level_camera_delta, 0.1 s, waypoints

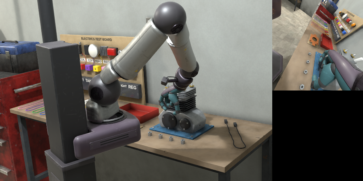R 104 524 1537, 0 100 0, -56 0 83, 31, tips 16 13 113, 16 76 108, 6 43 74, -9 40 66, -21 39 59. Base. Camera 1451, -2 26 97, 100 7 0

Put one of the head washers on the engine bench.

R500420500500499500491t500507493i500497500m500500500r500500500l500500500 B500501500
